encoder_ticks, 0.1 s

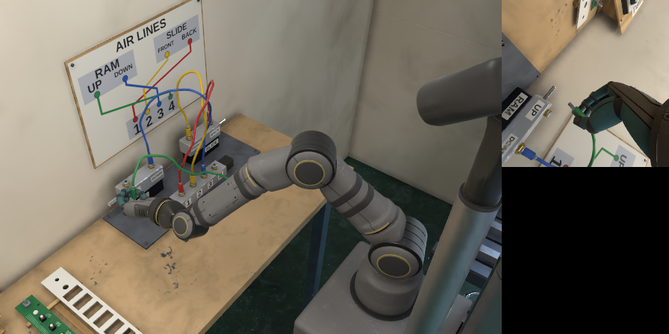R joints -18 40 13 97 37 -46 -112, 648 191 1007, 80 -55 -23, 57 82 3, 8, tips 13 28 104, 17 49 105, 3 49 105. Torso joints 557. Base. Camera -116 695 1900, 46 -57 -68, -78 -62 0
1843,2499,2193,3154,2470,1528,769,8,13,28,104,17,49,105,3,49,105,557,0,0,2048

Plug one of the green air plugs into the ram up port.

1878,2584,2151,3046,2300,1560,800,0,14,44,98,17,37,100,4,44,103,557,0,0,2048
